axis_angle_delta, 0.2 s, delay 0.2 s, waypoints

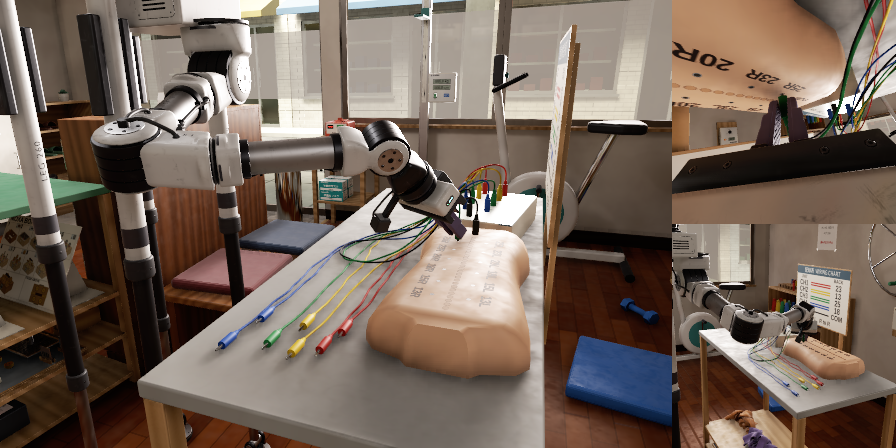R 727 -39 867, 40 59 -70, -83 56 1, 11. Base. Camera 847 -860 1130, -37 88 -30, 92 38 -3

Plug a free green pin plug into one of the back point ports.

position: 0.0 0.0 -1.2; rotation: -0.66 0.75 0.06 0.7; gripper: 0.0
base: -0.1 0.0 0.0
